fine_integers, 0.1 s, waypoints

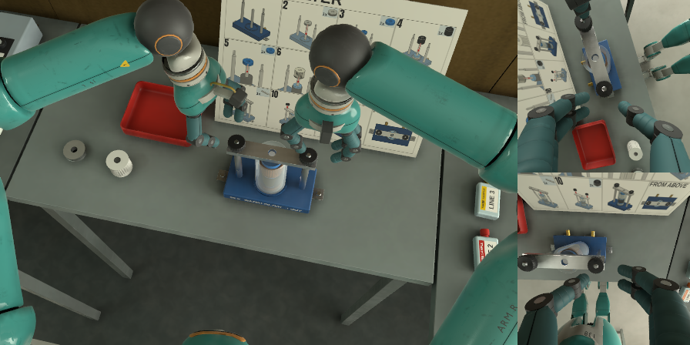R 483 -115 202, 0 -1 -100, 1 -100 1, 40, tips 0 -29 145, 12 28 147, -12 28 147. L 505 44 197, -2 -25 -97, -90 42 -9, 40, tips 0 29 145, 12 -28 146, -12 -28 146. Base. Camera 116 -65 905, 40 5 -91, 13 -99 0
48302,-11544,20175,31328,190,-58,3966,0,-2915,14528,1152,2761,14654,-1152,2760,14654,50515,4443,19725,15889,-25136,3026,4006,0,2930,14534,1152,-2786,14639,-1152,-2786,14639,0,0,0

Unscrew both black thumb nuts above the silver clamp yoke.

48390,-10479,19990,31369,-536,-64,4039,0,-2947,14534,1152,2817,14628,-1151,2816,14628,50324,2952,19431,12817,-27056,3354,4013,0,2946,14540,1152,-2840,14645,-1151,-2840,14645,17,-5,0
